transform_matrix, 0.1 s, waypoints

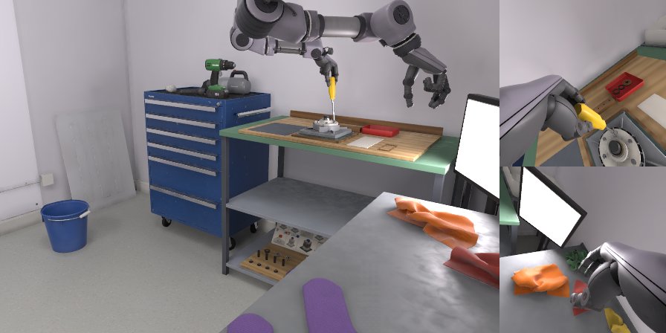R 380 -399 1119, 0 0 -100, 98 -18 0, 41, tips 15 19 124, 23 75 126, 5 75 125, -11 40 66, -27 38 59. L 440 436 1098, 14 1 -99, -77 -63 -12, 19, tips 14 -29 124, 22 -64 125, 5 -61 125, -12 -43 56, -28 -40 50. Base. Camera -207 -1330 1243, 15 95 -29, 99 -15 1
right matrix: 0.175 0.985 -0.003 0.380 0.985 -0.175 0.001 -0.399 0.000 -0.003 -1.000 1.119; gripper: 0.041; thumb: 0.015 0.019 0.124; index: 0.023 0.075 0.126; middle: 0.005 0.075 0.125; ring: -0.011 0.040 0.066; little: -0.027 0.038 0.059
left matrix: 0.627 -0.766 0.145 0.440 -0.775 -0.632 0.012 0.436 0.082 -0.120 -0.989 1.098; gripper: 0.019; thumb: 0.014 -0.029 0.124; index: 0.022 -0.064 0.125; middle: 0.005 -0.061 0.125; ring: -0.012 -0.043 0.056; little: -0.028 -0.040 0.050
base: 0.000 0.000 0.000

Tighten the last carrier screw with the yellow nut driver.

right matrix: 0.177 0.984 -0.003 0.380 0.984 -0.177 0.000 -0.400 0.000 -0.003 -1.000 1.119; gripper: 0.042; thumb: 0.014 0.018 0.125; middle: 0.005 0.076 0.125; little: -0.027 0.037 0.059
left matrix: 0.592 -0.791 0.151 0.440 -0.801 -0.599 0.005 0.436 0.087 -0.124 -0.989 1.096; gripper: 0.004; thumb: 0.021 -0.065 0.109; index: 0.020 -0.038 0.114; middle: 0.005 -0.050 0.121
